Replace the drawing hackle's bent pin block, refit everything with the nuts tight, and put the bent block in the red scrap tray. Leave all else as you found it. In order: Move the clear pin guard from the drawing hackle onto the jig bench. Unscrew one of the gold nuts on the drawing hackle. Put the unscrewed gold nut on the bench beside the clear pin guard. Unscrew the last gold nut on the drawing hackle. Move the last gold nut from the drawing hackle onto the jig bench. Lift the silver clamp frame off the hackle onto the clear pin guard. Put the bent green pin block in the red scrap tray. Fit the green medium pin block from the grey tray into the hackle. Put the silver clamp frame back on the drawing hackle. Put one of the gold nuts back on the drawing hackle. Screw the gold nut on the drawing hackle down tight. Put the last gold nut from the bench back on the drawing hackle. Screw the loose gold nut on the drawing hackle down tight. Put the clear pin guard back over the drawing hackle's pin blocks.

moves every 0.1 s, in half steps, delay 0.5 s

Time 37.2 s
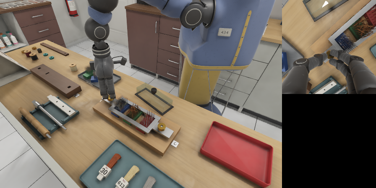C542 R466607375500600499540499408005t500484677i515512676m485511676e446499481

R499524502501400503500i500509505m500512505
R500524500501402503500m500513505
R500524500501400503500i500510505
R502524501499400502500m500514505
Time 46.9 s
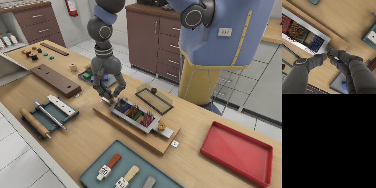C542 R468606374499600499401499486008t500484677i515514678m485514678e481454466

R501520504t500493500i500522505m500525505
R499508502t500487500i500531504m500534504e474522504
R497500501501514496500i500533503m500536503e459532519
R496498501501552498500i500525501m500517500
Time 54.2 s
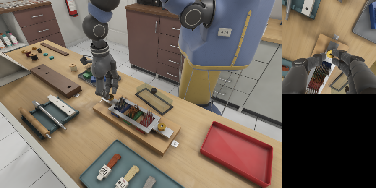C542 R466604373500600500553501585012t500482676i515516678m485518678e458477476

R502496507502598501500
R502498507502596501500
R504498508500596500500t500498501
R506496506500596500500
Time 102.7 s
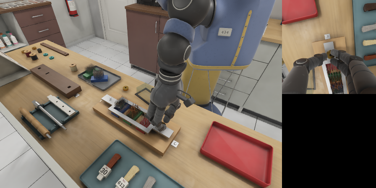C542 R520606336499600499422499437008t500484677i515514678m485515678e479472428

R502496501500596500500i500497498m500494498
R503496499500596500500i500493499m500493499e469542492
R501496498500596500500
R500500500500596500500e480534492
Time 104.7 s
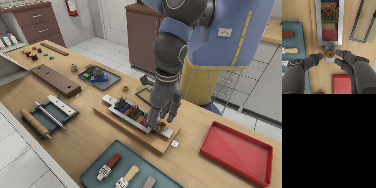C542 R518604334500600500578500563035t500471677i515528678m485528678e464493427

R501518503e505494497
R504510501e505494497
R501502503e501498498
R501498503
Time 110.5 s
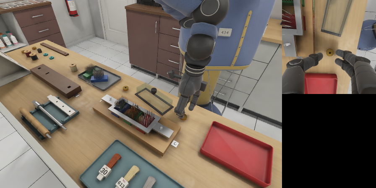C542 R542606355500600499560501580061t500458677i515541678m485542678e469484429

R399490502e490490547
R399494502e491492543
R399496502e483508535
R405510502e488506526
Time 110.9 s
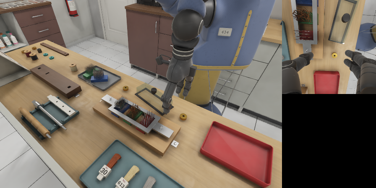C542 R526597355501600500560500580102t500437677i515562678m485562678e463483443

R439542502e499500504
R474572502
R496570501
R499554502
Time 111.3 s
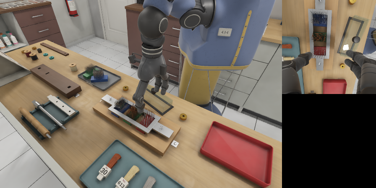C542 R504596355501600500560499580104t500436677i515562678m485562678e459482453

R501534504
R503520503
R503506503
hold
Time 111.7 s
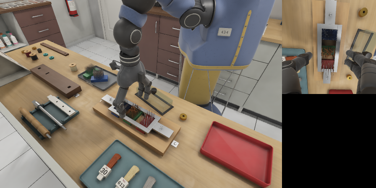C542 R492607355501600500560499580104t500436677i515562678m485562678e458485452

R502498501
R502498501
hold
hold
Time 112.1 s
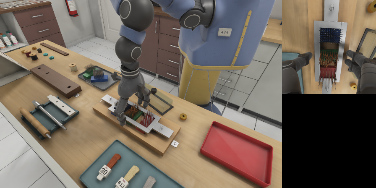C542 R492614355500600500560500580104t500436677i515562678m485562678e457487451

Rt500512500i500492500m500492500
R501498503t500514500i500488500m500488500
Ri500488500m500488500
Rt500499500i500499500m500499500
R504498501t500510499i500492500m500492500
Rt500524497i500483499m500482499
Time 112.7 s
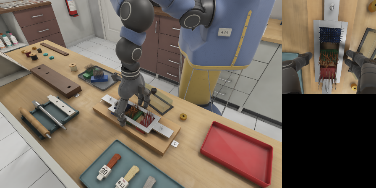C542 R492614355500600500560500580104t500436677i515562678m485562678e457487451

Rt500531495i500477498m500477498
R501496503
R501486503t500535493i500472496m500471496
R501474503
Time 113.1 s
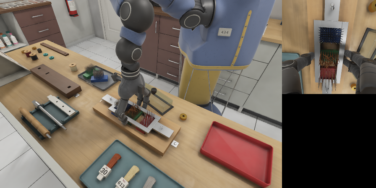C542 R492615355500600500560500580087t500445677i515554678m485555678e457487451

R504466501
R504464501
R502456501
R503446503
R508432509
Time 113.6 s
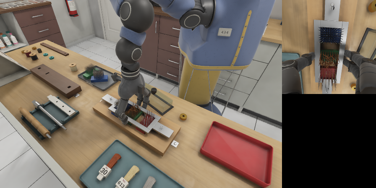C542 R492614355500600500560500580083t500447677i515553678m485553678e457486451

R517428520
R534448540
R547478558
R553494567
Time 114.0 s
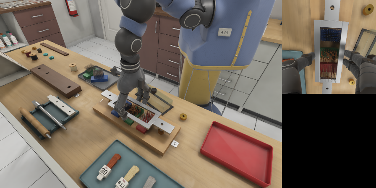C542 R492606355500600500560500580083t500447677i515553678m485553678e459482454

R557500568
R557502568e483518528
R555506567
R549524559
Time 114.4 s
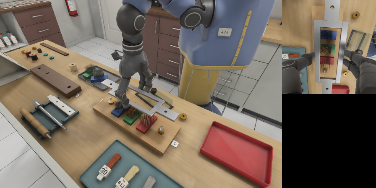C542 R499594363500600499560501580083t500447677i515553678m485553678e459479462

R540544548
R523558528
R509560511
R505546504
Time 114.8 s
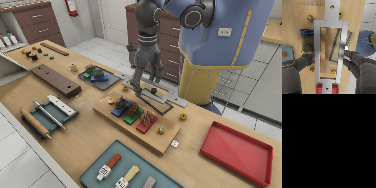C542 R509595376499600499561501580083t500447677i515553678m485553678e456481469

R503528503
hold
R503498503
hold
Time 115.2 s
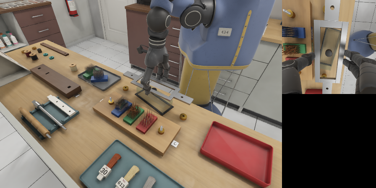C542 R515606384499600500560501580083t500447677i515553678m485553678e454486467

hold
R502498501t500527496i500479498m500478498
Rt500509500i500493500m500493500
Rt500499500i500501500m500501500
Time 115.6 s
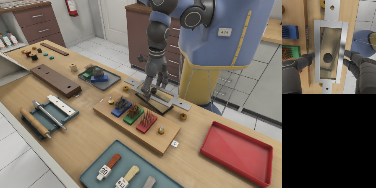C542 R515612384500600500560500580083t500447677i515553678m485553678e453488465

R501492503t500498500i500502500m500502500
R501478503t500497500i500503500m500503500
R500460500t500497500i500504500m500504500
R495436490t500490500i500509500m500509500
R484422478t500492500i500507500m500507500
R466438454m500504500
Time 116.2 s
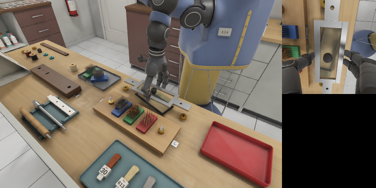C542 R515612384500600500560500580087t500445677i515554678m485555678e453488465

R448466432503500499500e510492474
R437488420
R435496419502500501500
R438502422
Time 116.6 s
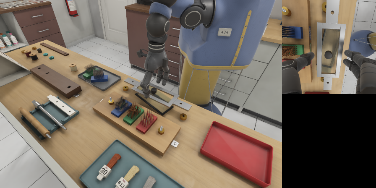C542 R514602383500600499560500580099t500439677i515561678m485561678e455483470

R444514430
R465548458497500501500
R486578483
R498576499
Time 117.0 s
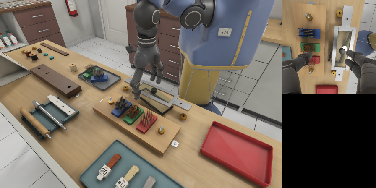C542 R502596367501600501560498580105t500436677i515563678m485563678e459480461

R501556503
R503534503
R503520503
R503510503
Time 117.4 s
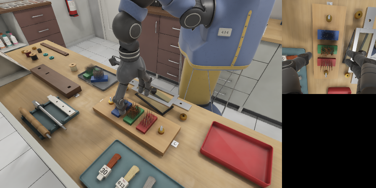C542 R492603355502600502560497580105t500435677i515563678m485563678e460483452

hold
hold
hold
Rt500508500i500496500m500497500
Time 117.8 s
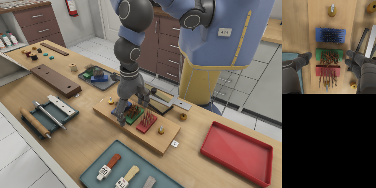C542 R492615354501600502560498580105t500435677i515563678m485563678e458487449

R502498501t500515500i500489500m500489500
Ri500489500m500489500
Rt500498500i500488500m500489500
R503500505t500504500i500498500m500498500
Rt500518499i500489499m500489499
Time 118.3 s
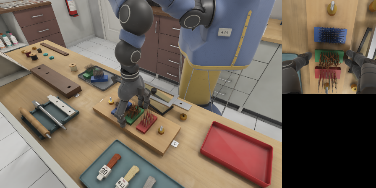C542 R492616354501600501560498580103t500437677i515563678m485563678e458487449

Rt500532496i500480498m500481498
R501498503t500535495i500477497m500477497
R503488503
R503474503
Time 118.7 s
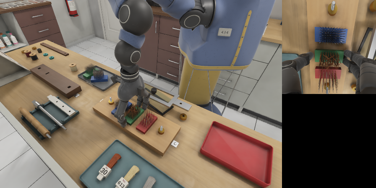C542 R492616354501600501560498580092t500439677i515554678m485554678e458487449

R503452503i500478498m500478498
R501436503t500535493i500471496m500471496e506484514
R502418501500496500500e512474516
R508408496500490500500e521462513
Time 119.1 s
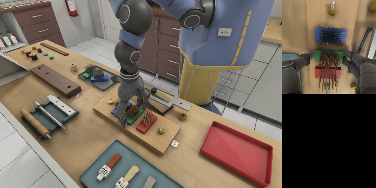C542 R492616354501600502560498580090t500440677i515553678m485553678e458487449

R531418487500478500500i500472496m500472496e533456494
R555440477502470501500e542458471
R570468469502466501500
R573490466500464500500
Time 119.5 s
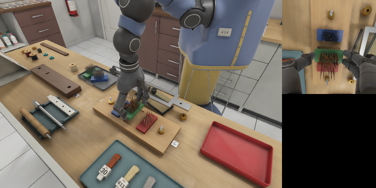C542 R492600354501600501558498581083t500446676i515552678m485552678e460482454

R570500469498464499500
R567498473498464499500
R565498474498464499500e525498453
R565498474498464499500e509518450
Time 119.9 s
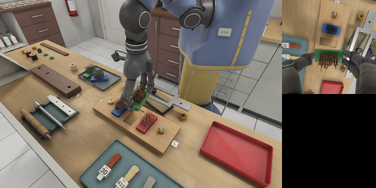C542 R502590350501600502542498591083t500446676i515552678m485552678e469472449

R561498473501466498500e503524451
R558498474501466498500e503528451
R560498475498466499500e512518454
R560498475498464499500e516516455
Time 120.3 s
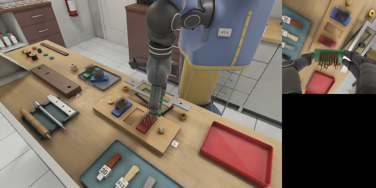C542 R517591343500600502515498599083t500446676i515552678m485552678e477468439

R562496475498464499500e515518452
R560498475501466498500e522510455
R560498475501466498500e529506454
R563500473498464499500e522520450
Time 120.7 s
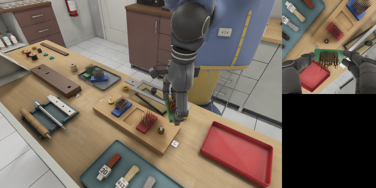C542 R530591337499600502488498599083t500446676i515552678m485552678e480472428

R563498473498464499500e526516451
R565498474500464500500e538506453
R570498471500466500500e533516447
R572498470498466499500e531522447
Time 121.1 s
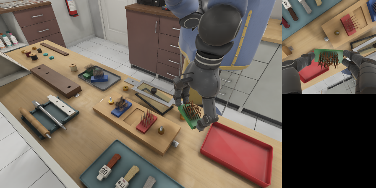C542 R543591331499600502462497592083t500446676i515552678m485552678e486473418

R570502469498468499500e528532444
R570504469498470499500e514562433
R563524473501474498500e500590427
R553552479501480498500e495604427
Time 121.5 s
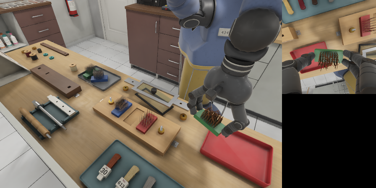C542 R558592324498600502438497578083t500446676i515552678m485552678e494475407

R534560485500488500500e496586444
R516550495498494499500e497552470
R508526502498498499500e495524490
R503506505
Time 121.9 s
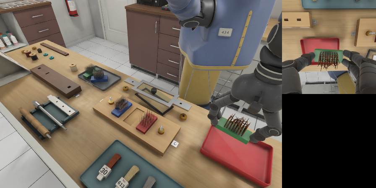C542 R572594318498600501422498562083t500446676i515552678m485552678e498486393

hold
hold
R502500501
R501510496
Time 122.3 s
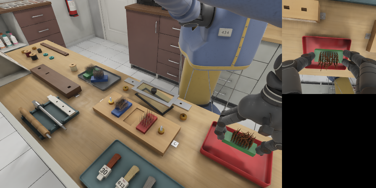C542 R577606316499600501418498557083t500446676i515552678m485552678e498498386

R498520493500502500500
R497536491e498530485
R498546493e497538482
R499540496e496532486
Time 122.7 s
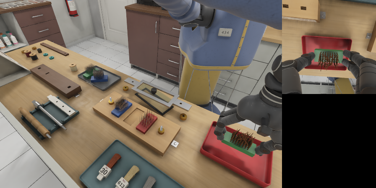C542 R577606315499600501418498557083t500446676i515552678m485552678e498499386

R500526500
R501516503
R501514503
hold
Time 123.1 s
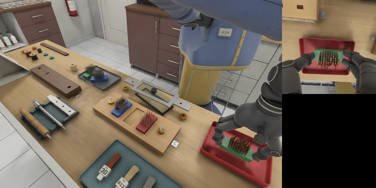C542 R576614313499600502418498558083t500446676i515552678m485552678e498503383

hold
R501500503499502502500
hold
hold
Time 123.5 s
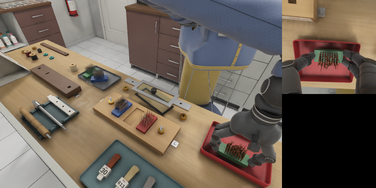C542 R576620313499600501418498558083t500446676i515552678m485552678e497506382

Rt500527496i500479497m500479497
R502502501t500509500i500493500m500493500
R502500501t500499500i500501500m500501500
R501494503t500498500i500502500m500502500
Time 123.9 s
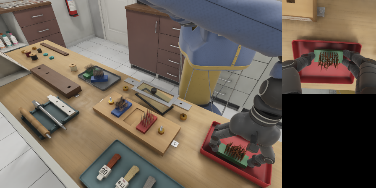C542 R576620313499600501419499558083t500446676i515552678m485552678e497506382

R501480503t500497500i500503500m500503500
R503458503t500496500i500504500m500504500e503488505
R503428503t500493500i500508500m500507500e501478511
R499410504i500506500e501464517
R487408515t500497500e500440534
R471420527e489436549
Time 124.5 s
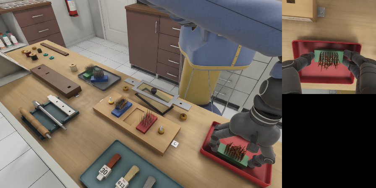C542 R576618313499600501419498558088t500443676i515554678m485554678e497505382

R448450547e469440566
R431482562e457444579
R422496570e444466579
R421498572502504501500e440482578
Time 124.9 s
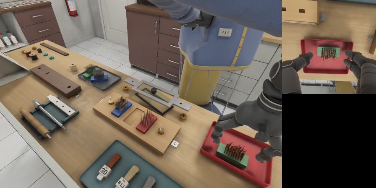C542 R575602314498600501419498558101t500437676i515561678m485561678e497496387

R421498572502510501500e442484580
R424498571502516501500e438498577
R424498571502522501500e431518575
R422500570502524501500e426530576
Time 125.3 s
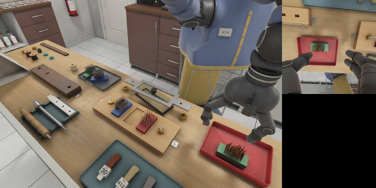C542 R562595324498600500419498559101t500437676i515561678m485561678e488484404

R422498570502526501500e430534577
R422498570502526501500e434538578
R421498572501528503500e437542581
R424498571501530503500e440548580
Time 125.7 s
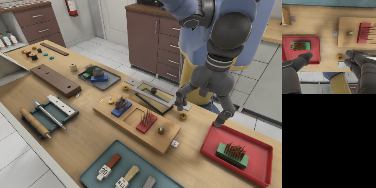C542 R544596340499600501425499566101t500437676i515561678m485561678e473484422

R430498564501528503500e448550574
R436498558502526501500e458542569
R442498553504524501500e471522566
R445498550503524503500e480508565
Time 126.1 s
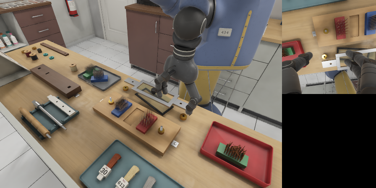C542 R526596355500600501439499579101t500437676i515561678m485561678e458492441

R448498547501522503500e486502567
R450496545501522503500e488500565
R450496545501522503500e491500562
R451498543501522503500e494498561
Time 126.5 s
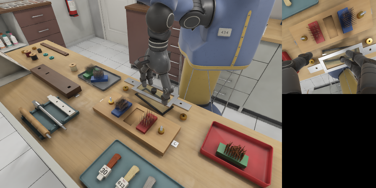C542 R511596368501600501457499590101t500437676i515561678m485561678e448501458

R453498542501520503500e494500559
R455496543501520503500e496500560
R453496542502520501500e498498560
R453498542502520501500e501494559
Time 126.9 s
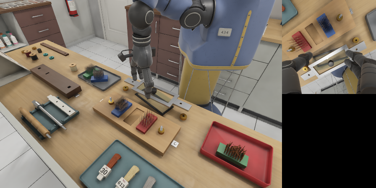C542 R497597380500600501475499597101t500437676i515561678m485561678e445501473

R453498544501520503500e510478562
R450498547501522503500e522460565
R447496551501524503500e532446566
R437496556499526502500e547426571
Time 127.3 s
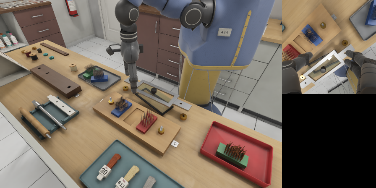C542 R486597389501600502491498600101t500437676i515561678m485561678e444501487

R426496565499530502500e564408570
R421496572499532502500e566416564
R421496572499530502500e544458562
R420496569500528500500e522492559
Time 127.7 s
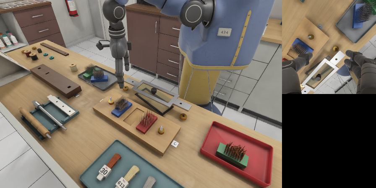C542 R476597397501600502506498600101t500437676i515561678m485561678e448493501

R418498569500528500500
R420498569501526503500
R424498571501524503500
R427498567501522503500
